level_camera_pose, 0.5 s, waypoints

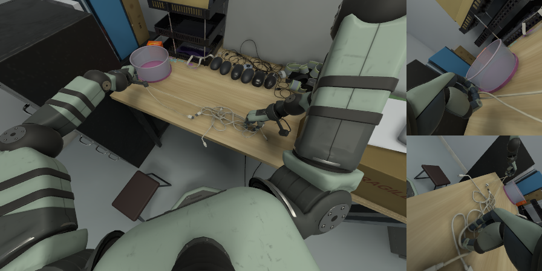R 212 520 321, 3 100 -2, -92 3 38, 14, tips 13 20 105, 13 56 105, 5 37 62, -8 33 56. L -324 456 556, -6 92 38, 20 39 -90, 0, tips 16 -38 91, 16 -49 91, 5 -38 53, -8 -36 47. Camera 1285, 0 88 48, 100 0 0
R553630330503600498408503538014t500500500i500500500m500500500r500500500 L419614389494592538520539410000t500500500i500500500m500500500r500500500

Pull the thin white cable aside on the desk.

R553630330503600498407503538014t499499499 L415613389490592538523539411000t501488492i501511493
